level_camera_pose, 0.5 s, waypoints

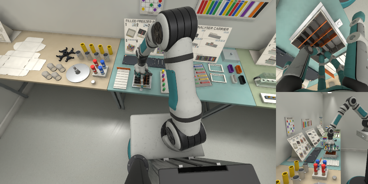R 21 780 551, -3 100 1, -98 -3 21, 13, tips 0 -13 147, 106 -35 135, 10 11 147, -10 12 147, -104 -34 136. Base. Camera 855, 0 89 45, 100 0 0
R505695388497600501402497521013t500500500i500500500m500500500r500500500l500500500 B500500500

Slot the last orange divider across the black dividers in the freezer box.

R482693405499600502449498586012t500499500i505499495m499500499r501500500l491497494
